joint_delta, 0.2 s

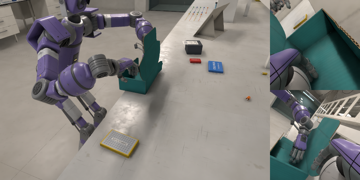R joints 70 52 -14 94 112 -82 -49, 503 -219 1058, 13 43 -90, 22 87 44, 30, tips 15 24 124, 21 69 126, 4 69 125, -13 70 121. L joints 117 42 -101 102 99 -42 -28, 508 46 918, 11 1 -99, -16 99 -1, 40, tips 15 -19 124, 21 -74 125, 4 -75 126, -12 -75 122. Torso joints 412. Base. Camera 807 -912 1479, -31 78 -55, 94 35 -2

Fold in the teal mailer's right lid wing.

R524460514397510511452501t500500500r500500500 L480497495487499513483497t501495499i500495501 B500500500
